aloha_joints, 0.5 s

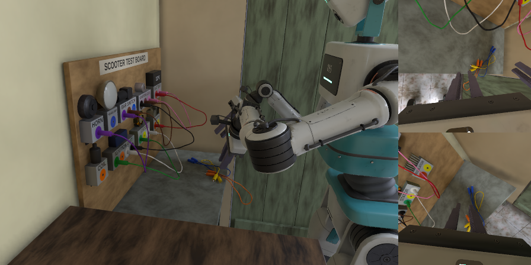R joints 2 17 4 132 17 -93 69, 473 -289 909, 64 2 -77, -66 -49 -56, 26. L joints 68 25 -88 110 54 -62 104, 437 -55 879, 27 -44 -86, 19 -85 49, 21. Torso joints 391. Base. Camera 372 908 1320, 15 -93 -33, -98 -17 3
[1.195, 0.439, -1.540, 1.919, 0.942, -1.085, 1.808, 0.16, 0.027, 0.304, 0.068, 2.306, 0.303, -1.627, 1.211, 0.21, 0.391, 0.000, 0.000, 0.000]

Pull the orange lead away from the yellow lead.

[0.968, 0.433, -1.543, 1.729, 1.146, -0.769, 1.649, 0.16, -0.035, 0.335, 0.204, 2.182, 0.404, -1.589, 1.156, 0.21, 0.392, 0.000, 0.000, 0.000]
